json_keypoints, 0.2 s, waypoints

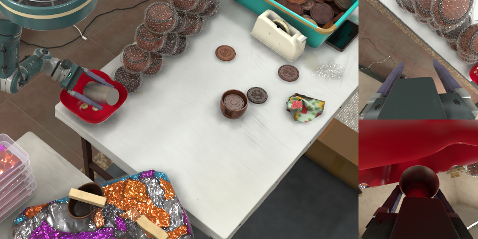R 245 -151 96, 85 -38 -38, 50 81 30, 65. L 397 295 247, 0 0 -100, 0 -100 0, 80. Camera 271 -1323 1613, 11 57 -81, 99 -9 7
{"right": {"points": [143.6, -105.4, 141.0, 224.1, -185.3, 83.2, 266.3, -116.2, 108.5]}, "left": {"points": [397.1, 295.2, 367.1, 397.1, 245.2, 247.1, 397.1, 345.2, 247.1]}}

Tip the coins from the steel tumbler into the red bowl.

{"right": {"points": [144.2, -105.5, 141.0, 227.1, -181.4, 84.6, 264.3, -120.3, 106.9]}, "left": {"points": [397.2, 295.1, 367.1, 397.2, 245.1, 247.1, 397.2, 345.1, 247.1]}}
